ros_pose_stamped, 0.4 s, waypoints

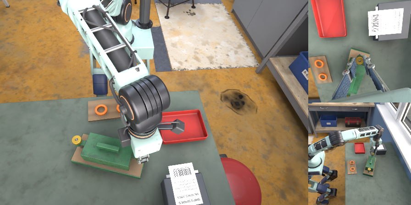R 621 46 113, 0 0 -100, 98 22 0, 25. Base. Camera 798 14 660, -53 15 -84, 13 99 9
pose: {position: {x: 0.6215, y: 0.0460, z: 0.1133}, orientation: {x: 0.625, y: 0.780, z: 0.002, w: 0.000}}
gripper: {position: 0.0249}
base: {forward: 0.0000, left: 0.0000, turn_left: 0.000}

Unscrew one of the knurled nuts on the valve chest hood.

pose: {position: {x: 0.6212, y: 0.0440, z: 0.1153}, orientation: {x: 0.230, y: 0.973, z: 0.000, w: 0.001}}
gripper: {position: 0.0000}
base: {forward: -0.0004, left: 0.0001, turn_left: 0.000}
